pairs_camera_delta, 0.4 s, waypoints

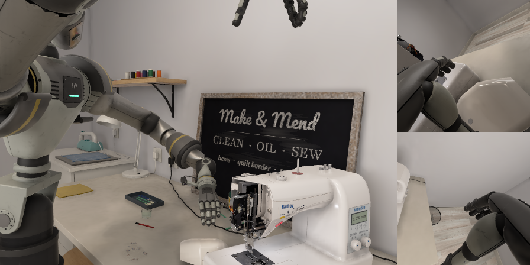R 114 -187 489, -1 99 11, 100 2 -4, 81, tips 13 -10 103, 18 89 104, 3 90 105, -11 90 102, -24 88 86. L 16 280 900, 0 99 -17, -4 17 98, 81, tips 13 31 89, 18 -110 90, 3 -111 91, -10 -111 88, -26 -105 70. Camera 472, 2 -99 -11

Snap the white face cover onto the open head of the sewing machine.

R: position x=+0 y=+0 z=+0 rotation rx=-0.1 ry=-0.1 rz=+0.1 | L: position x=+1 y=+51 z=-8 rotation rx=+0.0 ry=-0.1 rz=-0.3 thumb thumb_x=+0 thumb_y=+0 thumb_z=+0 index index_x=+0 index_y=+1 index_z=+1 middle middle_x=+0 middle_y=+0 middle_z=+0 ring ring_x=+0 ring_y=+0 ring_z=+1 little little_x=+0 little_y=+0 little_z=+0
